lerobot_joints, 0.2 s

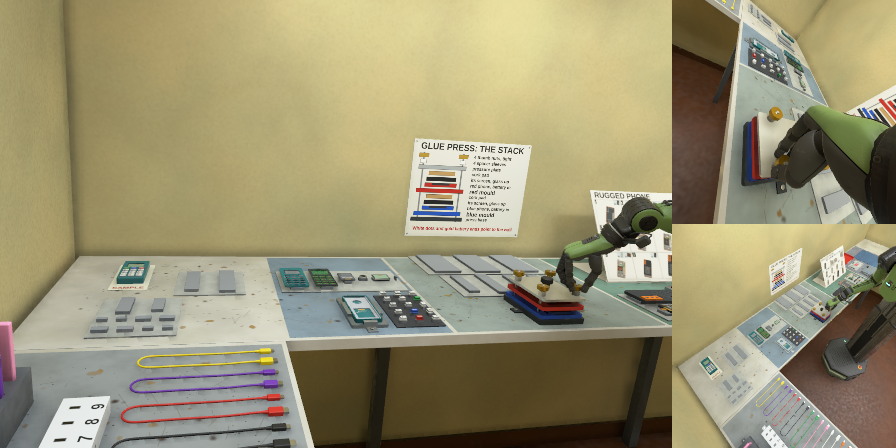R joints -34 20 127 -56 16, 303 -246 89, 1 -12 -99, 100 -3 2, 14, tips 16 25 124, 22 52 126, 1 57 125, -12 48 122. Torso joints 825. Base. Camera 534 1052 478, 28 -93 -23, -95 -30 7
{"j1.pos": -34.1, "j2.pos": 20.0, "j3.pos": 126.7, "j4.pos": -55.7, "j5.pos": 16.2, "grip.pos": 15, "thumb_x.pos": 15.9, "thumb_y.pos": 24.8, "thumb_z.pos": 124.0, "index_x.pos": 21.6, "index_y.pos": 51.8, "index_z.pos": 125.9, "middle_x.pos": 0.9, "middle_y.pos": 56.8, "middle_z.pos": 125.4, "ring_x.pos": -12.5, "ring_y.pos": 47.5, "ring_z.pos": 121.9, "t1.pos": 824.7, "forward.pos": 0.0, "left.pos": 0.0, "turn_left.pos": 0.0}

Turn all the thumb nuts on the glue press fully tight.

{"j1.pos": -34.5, "j2.pos": 22.0, "j3.pos": 126.6, "j4.pos": -55.8, "j5.pos": 27.5, "grip.pos": 0, "thumb_x.pos": 20.1, "thumb_y.pos": 63.9, "thumb_z.pos": 107.2, "index_x.pos": 18.5, "index_y.pos": 26.6, "index_z.pos": 112.3, "middle_x.pos": 4.7, "middle_y.pos": 43.0, "middle_z.pos": 118.6, "ring_x.pos": -12.5, "ring_y.pos": 47.5, "ring_z.pos": 121.9, "t1.pos": 824.8, "forward.pos": 0.1, "left.pos": 0.0, "turn_left.pos": 0.0}
